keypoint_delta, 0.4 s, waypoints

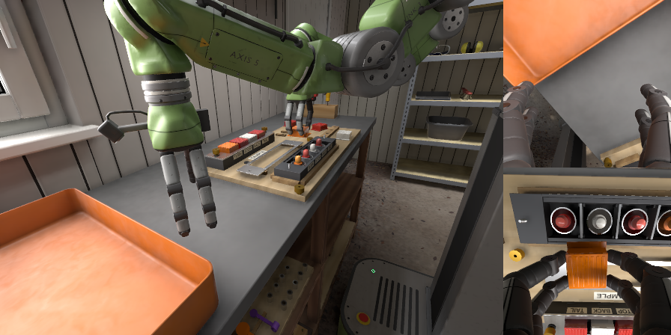R 146 195 742, 0 100 1, -52 1 -85, 44, tips 19 -30 146, 18 30 146, -18 30 146, -18 -30 146. L -113 185 318, 0 100 0, -38 0 92, 126, tips 18 74 147, 18 -74 147, -18 -74 147, -18 74 147. Base. Camera 1152, -2 40 92, 100 6 0

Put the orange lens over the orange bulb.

R479500401493500485506499512t500511497i500484496m500483496r500517496 L500500500 B500500500
